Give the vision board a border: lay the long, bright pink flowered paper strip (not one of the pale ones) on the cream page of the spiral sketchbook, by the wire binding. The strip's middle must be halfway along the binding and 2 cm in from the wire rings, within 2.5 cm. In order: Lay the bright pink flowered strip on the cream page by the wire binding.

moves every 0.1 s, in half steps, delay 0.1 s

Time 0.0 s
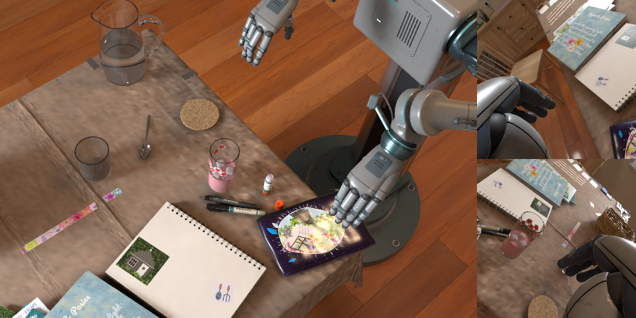C557 R539768495500600499430499429093t515490622i521603619m504605623r487605619l472601598e537723599 L576765401500600500570500571093t515510622i521397619m504395623r487394619l472398598e681726421

hold
Rt507504501i500503499m500501500
Rt534523501i501509496m500510498r500504498
Rt556553489i503523487m500522492r498514493l497504497
Rt552578469i505530479m500531485r497523486l494509493
Rt516587455i504526478m501530481r496529478l491515487
Rt489566461i503515485m501520485r497520483l491515485
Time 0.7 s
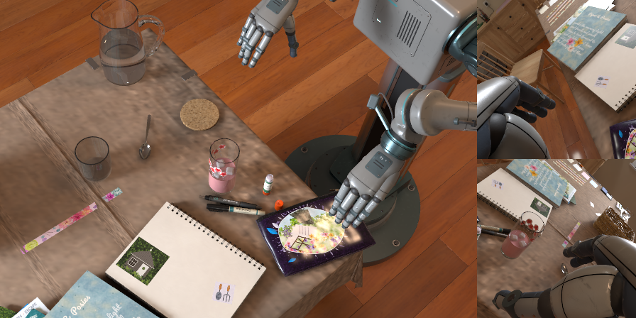C557 R539768495500600499430499429074t571536614i524625608m504626616r486618613l469606596e537723599 L576765401500600500570500571093t515510622i521397619m504395623r487394619l472398598e681726421

Rt478537478i501503497m500511491l495506493
Rt485512495i500498503m500504497r499505494l498502498
Rt491499505i501492508m500478516r500493506l500498502
Rt491489513i502487512m500424520r502451523l502478515
Rt485483516i502479516m501392487r506404506l511438515
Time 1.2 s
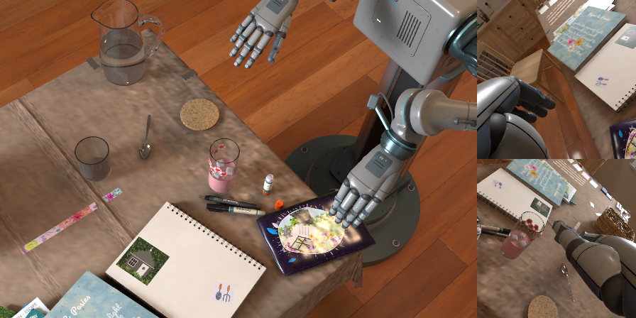C557 R539768495500600499430499429023t557601577i527635598m504643605r483638596l461617585e537723599 L576765401500600500570500571093t515510622i521397619m504395623r487394619l472398598e681726421

Rt480482512i502484511m501409457r508403473l517420490
Rt482489505i501488507m501455458r501436455l516435469
Rt490496500i500492504r500476467l511470467
Rt497497501m500497491r502495487l506493484
Rt500496502m500498493
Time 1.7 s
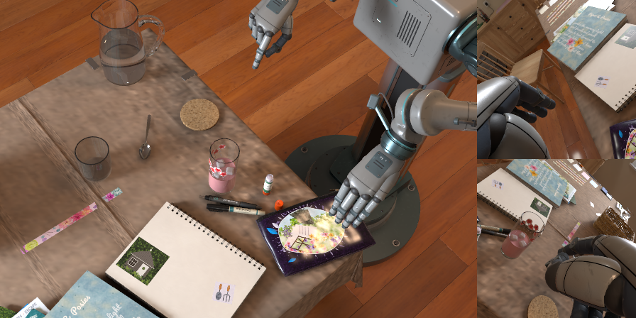C557 R539768495500600499430499429000t533582593i529613614m505531581r490528577l479531574e537723599 L576765401500600500570500571093t515510622i521397619m504395623r487394619l472398598e681726421

R499500498t500496503r501499497l501499497
R496498495498502501500t500497501r500499497l502500497
R490496490494504502500t499499500r500499497
R483492481490506503500r500499497l501500497
R475490474485510504500r500499497
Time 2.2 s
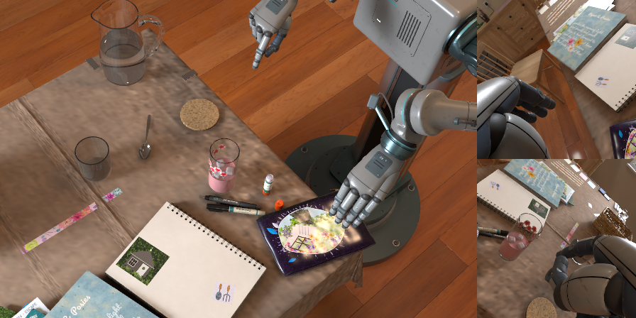C557 R538767494499600497429497430000t533578594i529610616m505529574r492526572l481529567e537723599 L576765401500600500570500571093t515510622i521397619m504395623r487394619l472398598e681726421

R469486466481512505500r500500497
R464482460476514505500l501499499
R459478453472514506500e497490487
R455476451469514506500l501500500e499490486
R453472445465514507500e495492481
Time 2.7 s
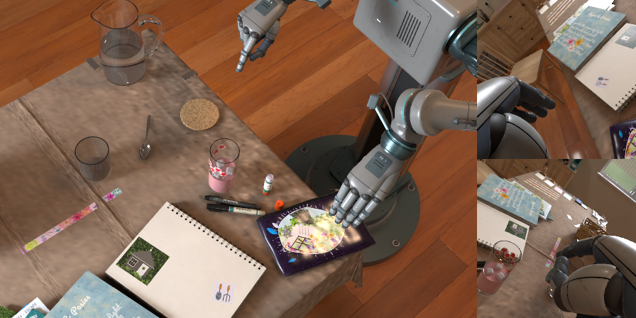C557 R530763484494598479422482440000t532578594i529610616m505529574r492526569l481528564e536721596 L576765401500600500570500571093t515510622i521397619m504395623r487394619l472398598e681726421

R452468441462512506500e494492479
R454466440461508505500e493492478
R458464439458506504500e493494475
R463466438457502503500e494494472
R467468434458496502500e493494470
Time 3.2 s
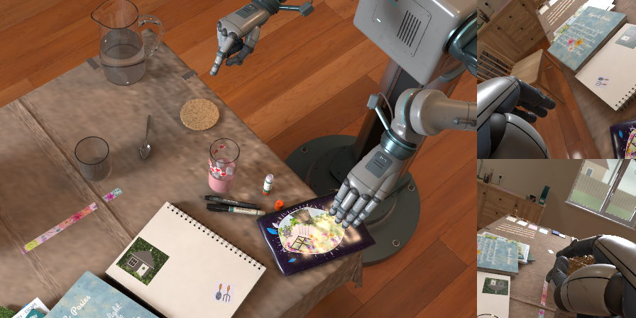C557 R517753467486584448418461458000t532578594i529610616m505529574r492526569l481529564e534719590 L576765401500600500570500571093t515510622i521397619m504395623r487394619l472398598e681726421

R475470434459492499500e493494468
R484476437462488496500e493496465
R492484440468482494500e493498465
R499496443474478492500e492498463
R507508447480474490500e494498462
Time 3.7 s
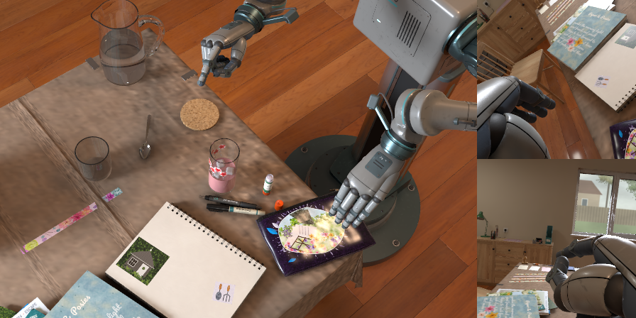C557 R512746449494562422421450466000t532578594i529610616m505529574r492526569l481529564e533717581 L576765401500600500570500571093t515510622i521397619m504395623r487394619l472398598e681726421

R512520450487472487500e494500462
R514532456496470485500e494502459
R515544463505470486500e495500461
R512558473516472488500e498500461
R508568481526476491500e500500460
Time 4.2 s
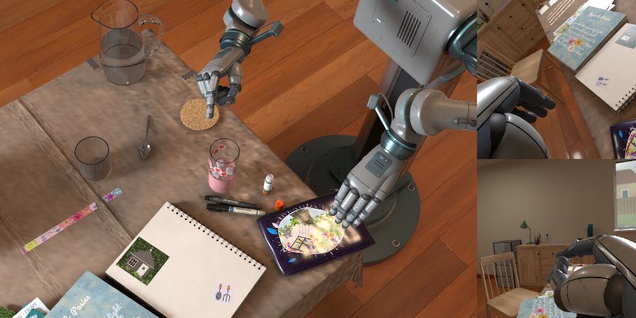C557 R515752436522555420426455449000t532578594i529610616m505529574r492526569l481529564e531717570 L576765401500600500570500571093t515510622i521397619m504395623r487394619l472398598e681726421

R498574491532482493500e502498460
R486580501539490495500e504496459
R470582510543498497500
R456580518545506503500e506498462
R447572526545512506500e506498462
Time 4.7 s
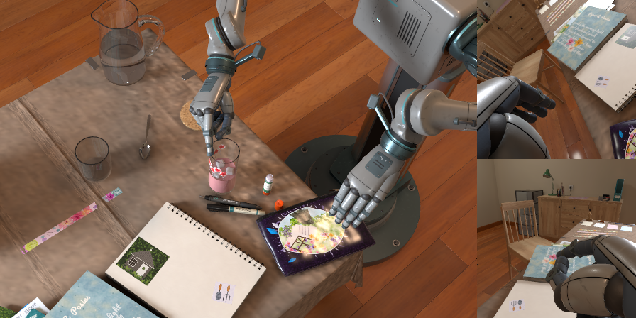C557 R514773435535575445433479429000t532578594i529610616m505529574r492526569l481529564e532717559 L576765401500600500570500571093t515510622i521397619m504395623r487394619l472398598e681726421

R436564531543518510500e508498464
R428552535540524512500e509498466
R424540535536528518500e509498466
R423526534531530521500e509498468
R424516533527530522500e510500470
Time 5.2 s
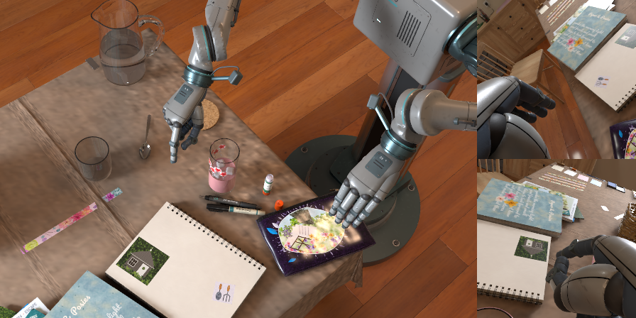C557 R495790445520594472421499438000t532578594i529610616m505529574r492526569l481529564e533717550 L576765401500600500570500571093t515510622i521397619m504395623r487394619l472398598e681726421

R427506530523528523500e509500473
R435496527515526523500e507500477
R441490525513524523500e507500480
R450488520510520520500e507502482
R458486514506516518500e505502486
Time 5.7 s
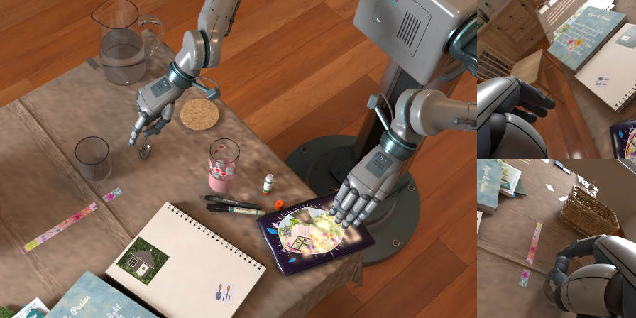C557 R476791454495599489409491460000t532578594i529610616m505529574r492526569l481529564e535717544 L576765401500600500570500571093t515510622i521397619m504395623r487394619l472398598e681726421

R469488511505514516500e504502489
R479490509504510512500
R488494504502506506500
hold
hold
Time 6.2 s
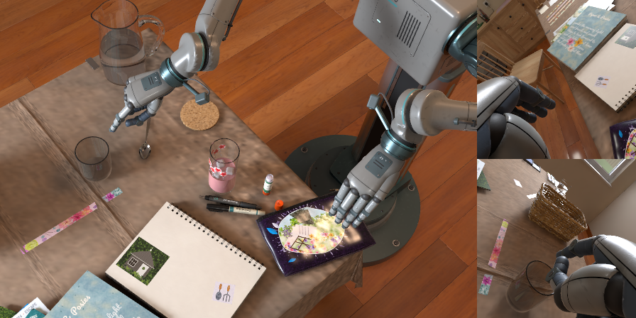C557 R467788457482598494407481470000t532578594i529610616m505529574r492526569l481529564e536718541 L576765401500600500570500571093t515510622i521397619m504395623r487394619l472398598e681726421

hold
R500506500 L500506500
R500518500e498518501 L500518500e500518500
R500534500e498536504 L500534500e500534500
R500546500e498544501 L500546500e500544500
R499550498e500544497 L499550498e502544499
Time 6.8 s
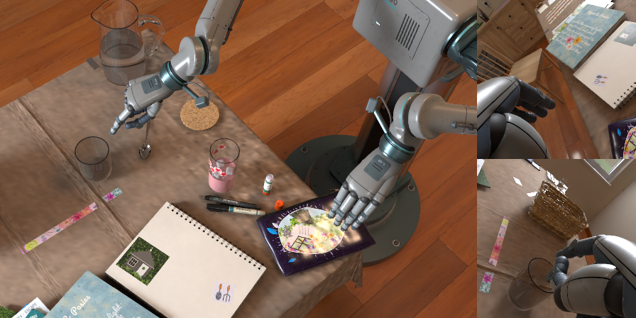C557 R467793457482598494407481470000t532578594i529610616m505529574r492526569l481529564e536722541 L576769401500600500570500571093t515510622i521397619m504395623r487394619l472398598e681730421

R500550500e500544497 L500550500e500544500
R500544500e500542500 L500544500e500544500
R500542500e500540500 L500542500e500542500
R500540500e500538500 L500540500e500540500
R500538500e501538502 L500538500e500538500
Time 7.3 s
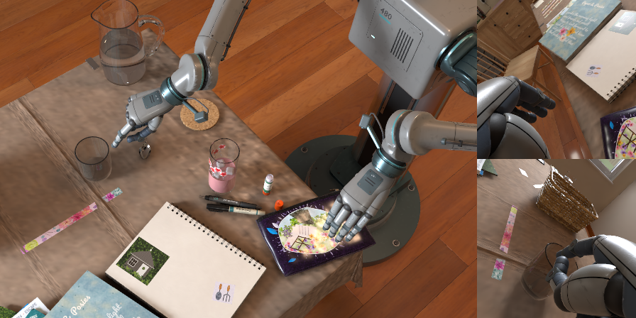C557 R467805457482598494407481470000t532578594i529610616m505529574r492526569l481529564e536733541 L576782401500600500570500571093t515510622i521397619m504395623r487394619l472398598e681742421

R500538500e500538503 L500538500e500538500
R500534500e500538503 L500536500e500538500
R500534500e501538502 L500536500e500538500
R500526500e502536503 L500526500e500536503
R500514500e501522504 L500512500
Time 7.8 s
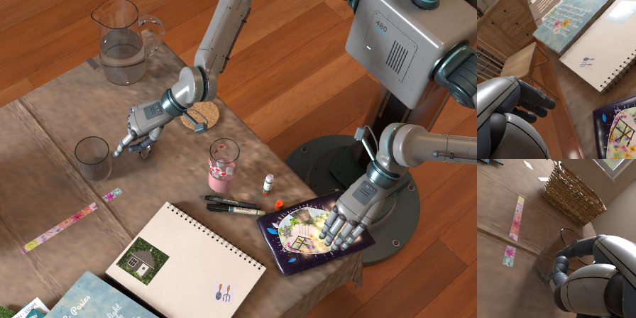C557 R467815457482598494407481470000t532578594i529610616m505529574r492526569l481529564e536744541 L576792401500600500570500571093t515510622i521397619m504395623r487394619l472398598e681752421

hold
hold
hold
hold
R500524500 L500502500
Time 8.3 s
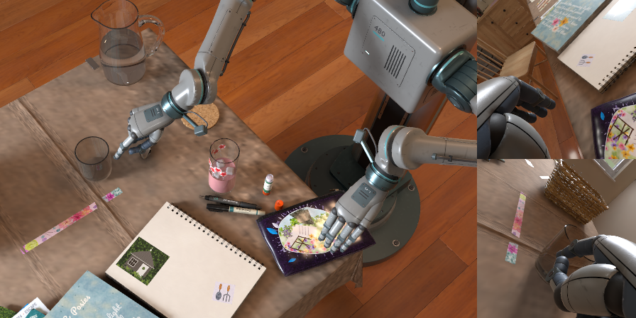C557 R467817457482598494407481470000t532578594i529610616m505529574r492526569l481529564e536747541 L576794401500600500570500571093t515510622i521397619m504395623r487394619l472398598e681755421

R501546502
R500558503
R497558502
R493544500500498503500
R487528503
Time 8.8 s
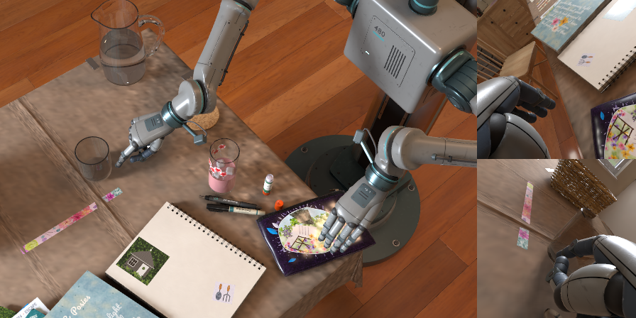C557 R467828457482598494406481470000t532578594i529610616m505529574r492526569l481529564e535750538 L576794401500600500570500571093t515510622i521397619m504395623r487394619l472398598e681755421

R480512503
R476506505
R475502504
R475500504
R477502503i500502499e488520501
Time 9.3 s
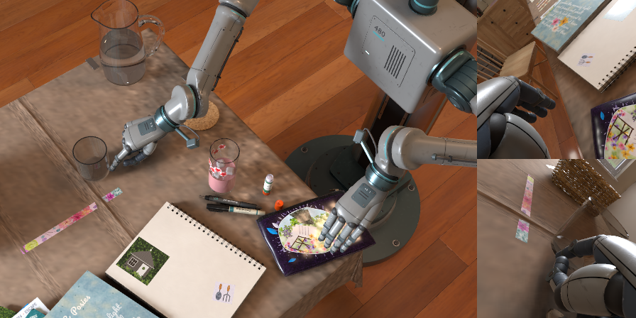C557 R462832458481598494407480469000t532578594i529609616m505529574r492526569l481529564e534754537 L576794401500600500570500571093t515510622i521397619m504395623r487394619l472398598e681755421

R477502503
R480500500
R488498494i500503499
R506494485500496500500
R518492481500494500500
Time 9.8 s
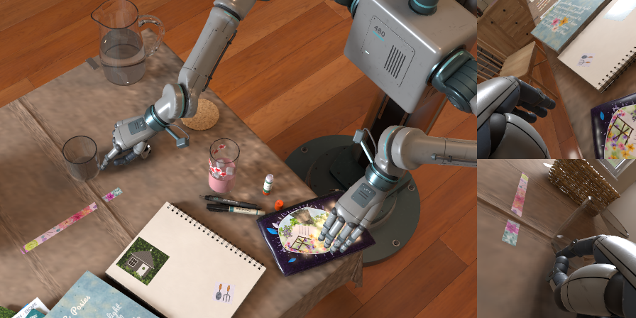C557 R457832458481598494407480469000t532578594i529609616m505529574r492526569l481529564e532758537 L576794401500600500570500571093t515510622i521397619m504395623r487394619l472398598e681755421

R516494488i499500500
Ri500499500
hold
R500500500i500499500
R501500494500498500500
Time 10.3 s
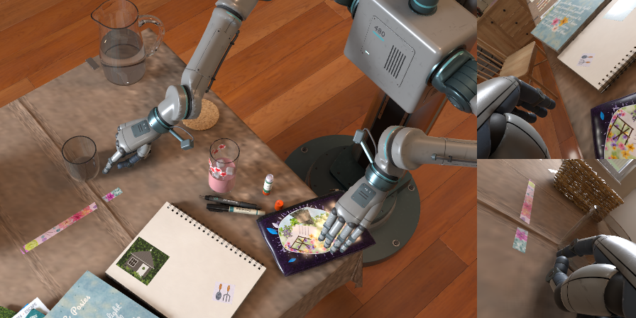C557 R459831455481598494408480467000t532578594i529611615m505529574r492526569l481529564e533757537 L576794401500600500570500571093t515510622i521397619m504395623r487394619l472398598e681755421

R496498475498496501500
R490500454498496501500
R483504442500496503500
R478506441500496503500
R477510457
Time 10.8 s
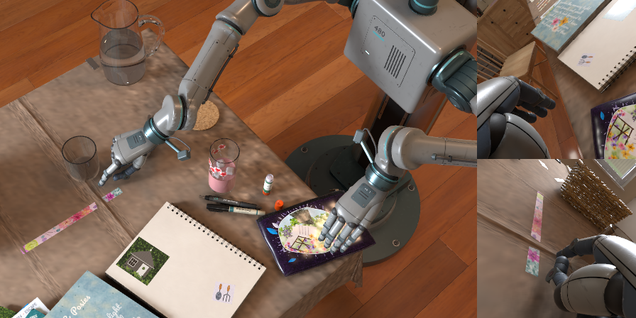C557 R456831446481598493409479464000t532578594i529610615m505529574r492526569l481529564e534763530 L576794401500600500570500571093t515510622i521397619m504395623r487394619l472398598e681755421

R482516476
R490520490
R495522496
R499522498
R500520500
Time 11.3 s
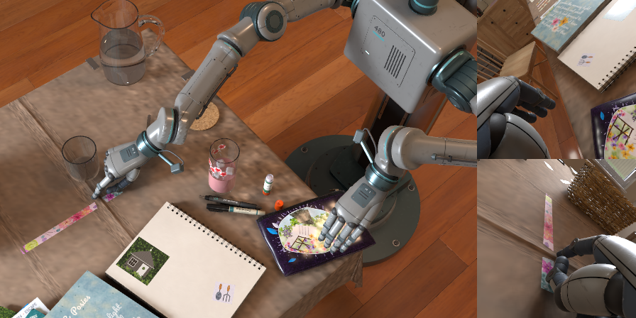C557 R453835441480598492410478463000t532578594i529611615m505529574r492526569l481529564e536777522 L576794401500600500570500571093t515510622i521397619m504395623r487394619l472398598e681755421

R500520500
hold
Ri501498501
hold
Ri501498501
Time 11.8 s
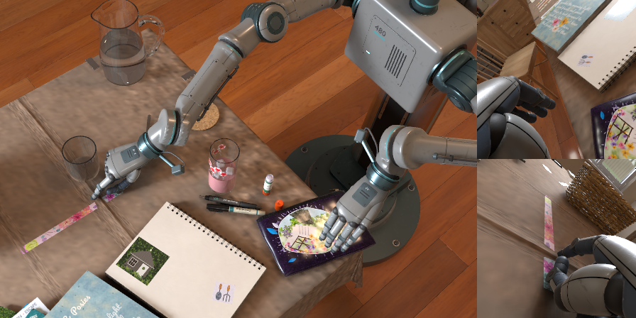C557 R453836441478597491410476464000t532578594i528611615m505529574r492526569l481529564e537777522 L576794401500600500570500571093t515510622i521397619m504395623r487394619l472398598e681755421

R500520503
R501524502i501498501
R504524499504498495500
R506524495505494494500
R508522491505494494500i502497502
R511522491505494494500i504496502
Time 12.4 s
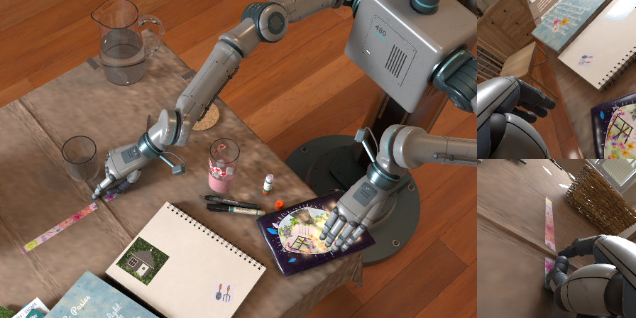C557 R453836440478597490411476462000t532578594i527612615m505529574r492526569l481529564e537777522 L576794402500600500570500571093t515510622i521397619m504395623r487394619l472398598e681755421

R513522490505494494500i504496502
R513522487505492494500i507497501
R516522485504490492500i508497501
R518522484504490492500i510496502
R518520484505490494500i511494503
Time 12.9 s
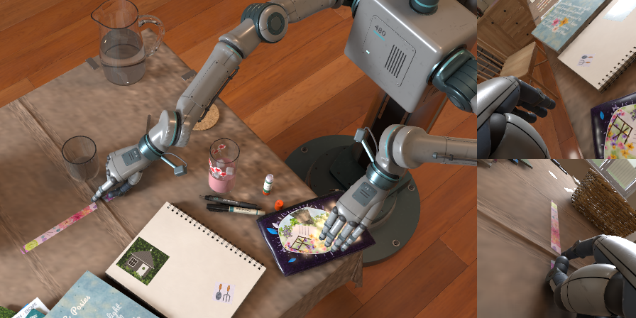C557 R454836439478597489412476459000t532578594i523614614m505529574r492526569l481529564e537777522 L576794402500600500570500571093t515510622i521397619m504395623r487394619l472398598e681755421

R521520481505490494500i512494502
R520520480505490494500i512489504
R521522479505488494500i509489504
R524522479505486494500i510489504
R526522478505486494500i512490503
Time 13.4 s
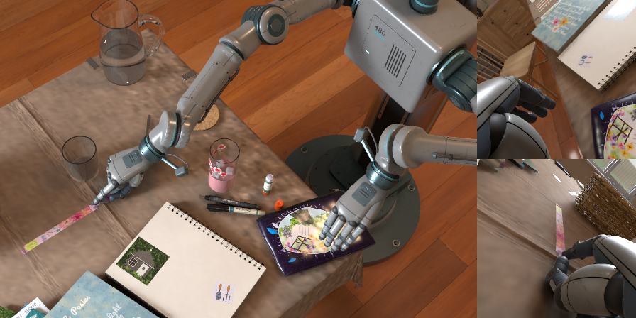C557 R455836437478597489413476457000t532578594i522615614m505529574r492526569l481529564e537779521 L576794402500600500570500571093t515510622i521397619m504395623r487394619l472398598e681755421

R527520477505486494500i514489504
R527520477505486494500i515488504
R527520477504486495500i516487504
R529520478504486495500i517486505
R527520479
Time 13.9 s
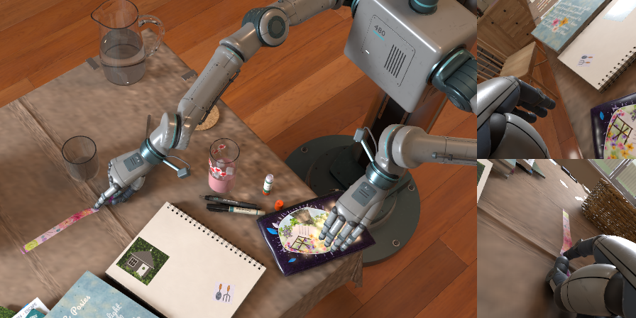C557 R456837435479597488415476454000t532578594i521616613m505529574r492526569l481529564e538779520 L576794402500600500570500571093t515510622i521397619m504395623r487394619l472398598e681755421

R525520483505488494500i517484505
R525520483i518484505
Ri519483505
Ri519482506
Ri520482505
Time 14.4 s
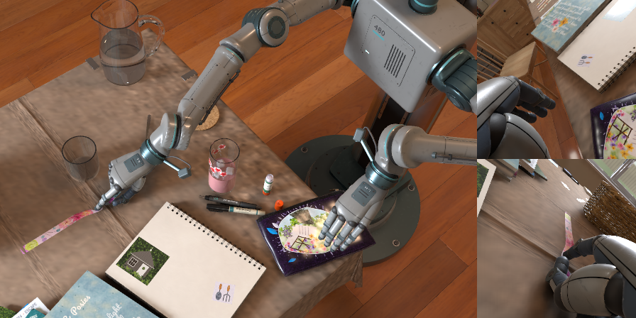C557 R456836434479597487415476453000t532578594i521615613m505529574r492526569l481529564e538779520 L576794402500600500570500571093t515510622i521397619m504395623r487394619l472398598e681755421

Ri520481506
R523520485i519480506
R518518491
R512516496505490496500i519479506
R507514500505492496500i517478506
R507512500505492496500i515477505
R509510498505492496500i512478505
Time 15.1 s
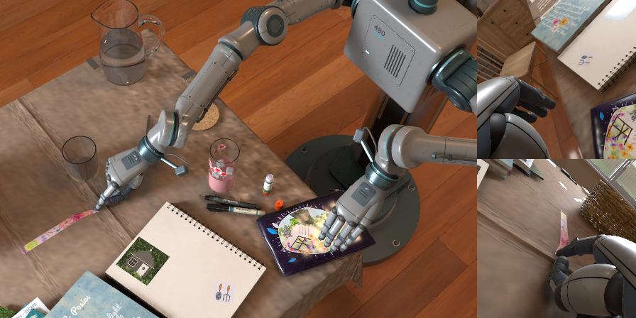C557 R454836436479597487415475453000t532578594i531611615m505529574r492526569l481529564e537779521 L576794402500600500570500571093t515510622i521397619m504395623r487394619l472398598e681755421

R510508497505494496500
R512506496i506481505
R512506496503494498500
Ri502484504
Ri501484504
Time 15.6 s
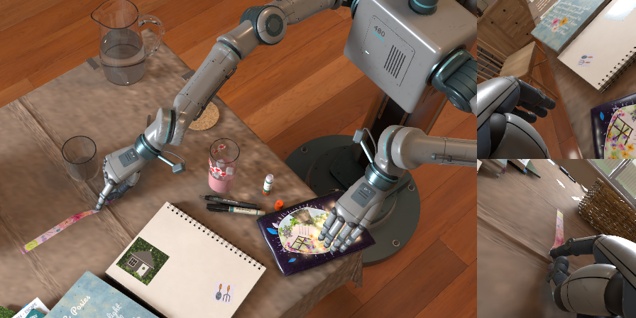C557 R453835437479597488415476454000t532578594i538606617m505529574r492526569l481529564e537779522 L576794401500600500570500571093t515510622i521397619m504395623r487394619l472398598e681755421

R511510494i499487503
Ri498489503
Ri495490503
R504510502i496495502
R507500502i495493502
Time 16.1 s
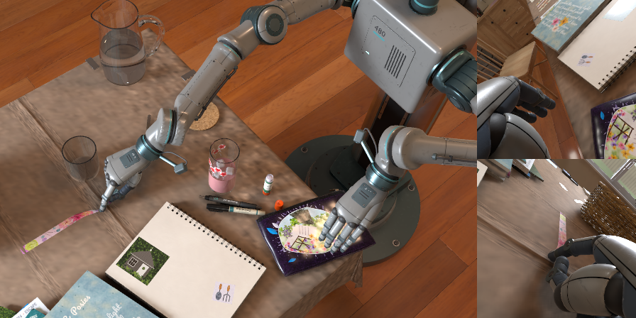C557 R454834435479597487416476452000t532578594i538601618m505529574r492526569l481529564e537778522 L576794401500600500570500571093t515510622i521397619m504395623r487394619l472398598e681755421

R507488502503500500500i496497501
R502482503500502503500i495495501e493480510
R495482504498506504500i498504499
R486490505496512508500i497510497
R480502507496514511500i497511497
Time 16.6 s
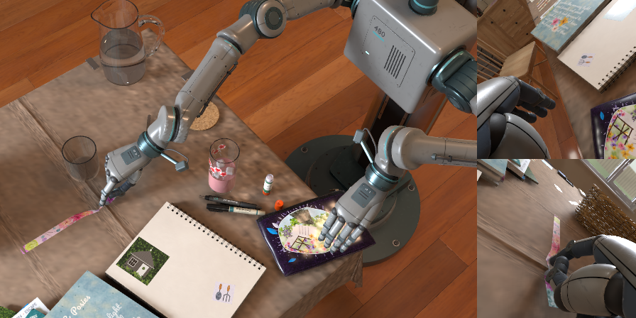C557 R454831436477596487415473454000t532578594i532600619m505529574r492526569l481529564e536775523 L576794401500600500570500571093t515510622i521397619m504395623r487394619l472398598e681755421

R483508508496512508500i497508497
R486506505496510505500
R492502503498506504500
Ri500501500
hold
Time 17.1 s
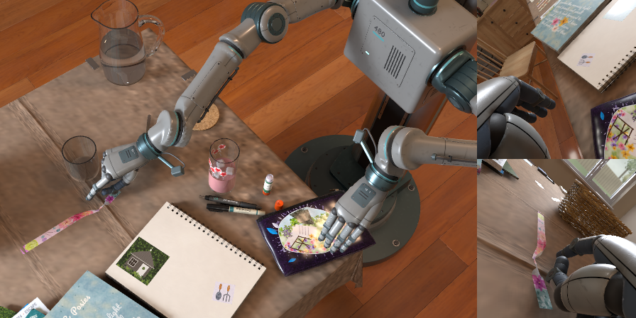C557 R450832438470594487413467463000t532578594i529610615m505529574r492526569l481529564e537776521 L576794401500600500570500571093t515510622i521397619m504395623r487394619l472398598e681755421

hold
R498510497500500503500
R498518494
R497522492498500504500
R495522494498500504500
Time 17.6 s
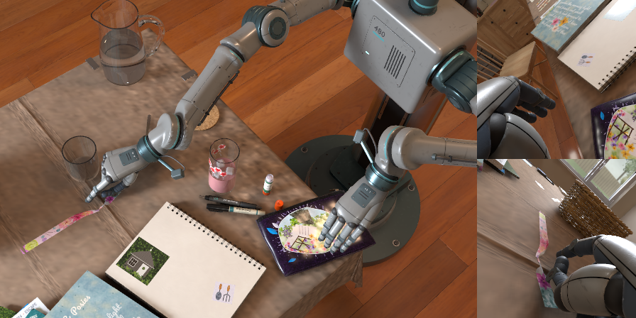C557 R450834437468594487414466463000t532578594i529610616m505529574r492526569l481529564e538778520 L576794401500600500570500571093t515510622i521397619m504395623r487394619l472398598e681755421

R498516497
R500512500500498500500
R500510500500496500500
R502512499
R502512496500498500500t501498502
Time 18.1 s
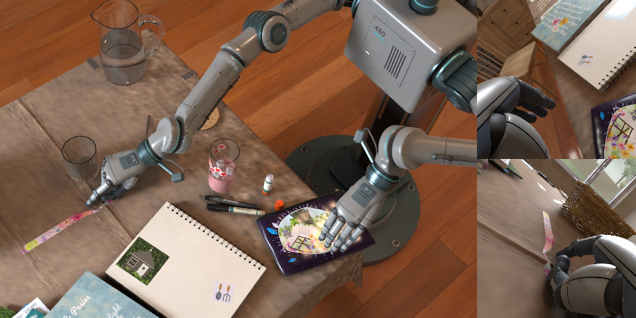C557 R449837436467593485415464462000t532579593i529610616m505529574r492526569l481529564e538781519 L576794401500600500570500571093t515510622i521397619m504395623r487394619l472398598e681755421

R504512495
R505512494502496499500t501497503
R507510492t501497504
R507510492502496499500t501496505
R507510492502496499500
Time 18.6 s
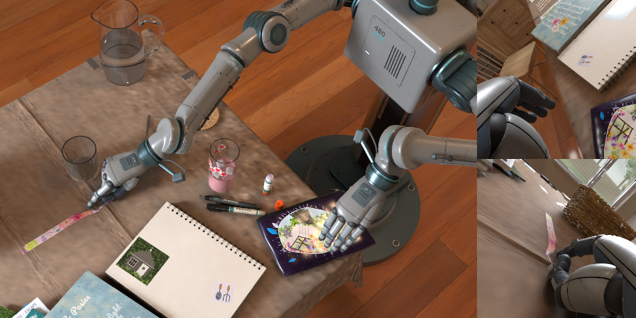C557 R450837435467593484416463461000t532580592i529611616m505529574r492526569l481529564e539782519 L576794401500600500570500571093t515510622i521397619m504395623r487394619l472398598e681755421

R507510492502496499500t502495505i500499500
R507510492502496499500t502495506
R507510492t502494506
R507512492502496499500
R508512491
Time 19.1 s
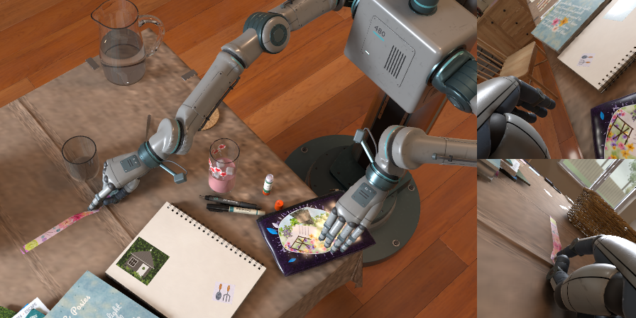C557 R451837434468593483417464458000t533579593i528610615m505529574r492526569l481529564e539782519 L576794401500600500570500571093t515510622i521397619m504395623r487394619l472398598e681755421

R508512491502496499500t501494506
Ri501499501
Rt501494506
hold
Rt501494506i501499500
hold
R505510496t501493506
R505508496i501500500
